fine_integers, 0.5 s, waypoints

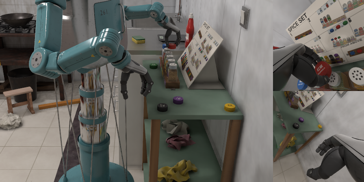R 422 -309 213, 0 0 -100, 50 86 0, 54, tips 15 12 124, 21 81 126, 4 81 125. L 225 472 162, 0 0 -100, -56 -83 0, 40, tips 15 -17 124, 22 -72 125, 4 -72 125. Base. Camera 912 -1187 680, -44 80 -41, 87 49 1
42179,-30885,21284,-8181,-30307,3,5413,1516,1208,12432,2116,8101,12563,403,8142,12532,22460,47240,16240,30017,-9185,90,3951,1516,-1744,12439,2176,-7218,12509,387,-7171,12486,0,0,0

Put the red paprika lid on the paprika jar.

42176,-30870,21270,-8181,-30307,29,5293,1524,1274,12449,2113,8122,12564,406,8092,12538,17934,51247,14671,30383,-8190,-30,2456,1640,-3474,12103,2104,-6008,12244,412,-6573,12323,-16,8,-10
